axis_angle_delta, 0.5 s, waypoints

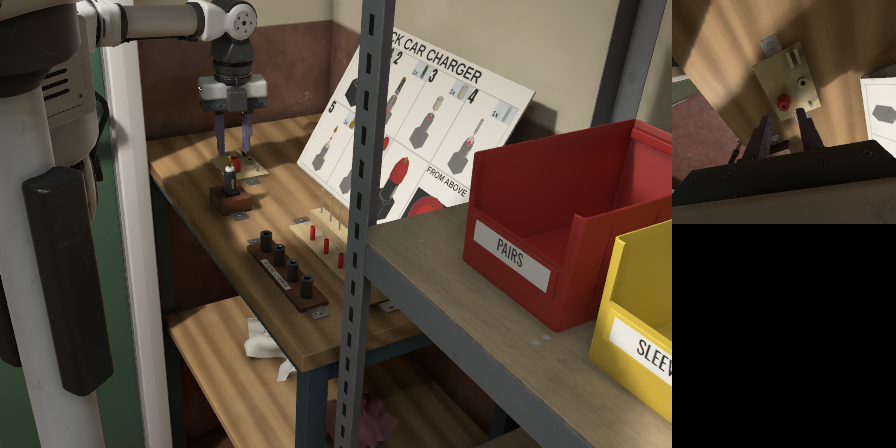R 815 175 911, -2 0 -100, 72 -69 -1, 35. Base. Camera -182 -533 1447, 78 39 -49, 47 -88 5

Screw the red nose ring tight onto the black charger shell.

position: 0.6 0.4 -1.0; rotation: -0.01 0.03 1.00 3.8
base: -0.1 0.0 0.0
